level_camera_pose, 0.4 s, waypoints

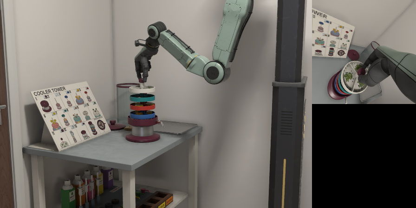R -69 244 2126, -1 100 -1, -45 0 89, 14, tips 18 33 149, 20 78 150, 8 53 76, -13 51 67. Camera 548, 0 17 98, 100 1 0
R483561782499600499455500589014t500500500i500500500m500500500r500500500

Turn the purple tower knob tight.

R482561782500600500517500598000t503510497i501491497
